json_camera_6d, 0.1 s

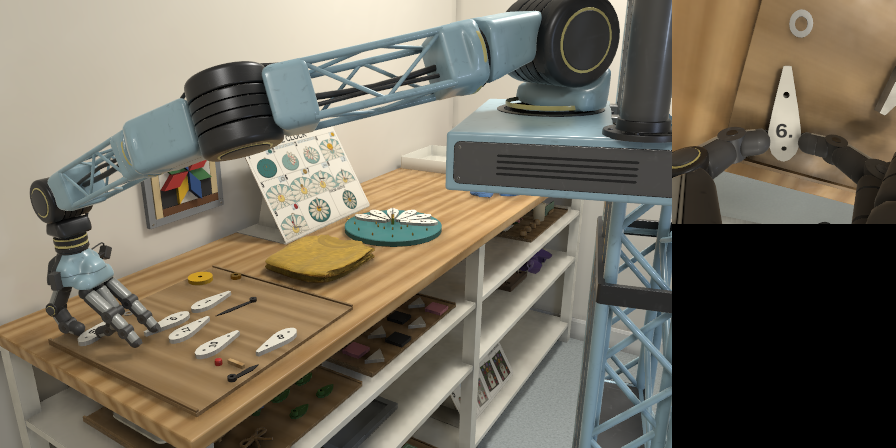R -479 215 1184, 7 95 30, 95 3 -30, 28, tips 0 -26 158, 30 124 157, 0 25 160, -30 125 157. Base. Camera 583, -3 -95 -32
{"arm": {"position": [-0.479, 0.215, 1.184], "rotation": [0.291, -0.309, 0.905, 0.954, 0.029, -0.297], "gripper": 0.028, "thumb": [0.000, -0.026, 0.158], "index": [0.030, 0.124, 0.157], "middle": [0.000, 0.025, 0.160], "ring": [-0.030, 0.125, 0.157]}, "base": [0.000, 0.000, 0.000]}

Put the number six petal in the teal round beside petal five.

{"arm": {"position": [-0.479, 0.215, 1.184], "rotation": [0.291, -0.308, 0.906, 0.954, 0.028, -0.297], "gripper": 0.013, "thumb": [0.000, -0.023, 0.156], "index": [0.030, 0.122, 0.160], "middle": [0.000, 0.016, 0.157], "ring": [-0.030, 0.122, 0.159]}, "base": [0.000, 0.000, 0.000]}
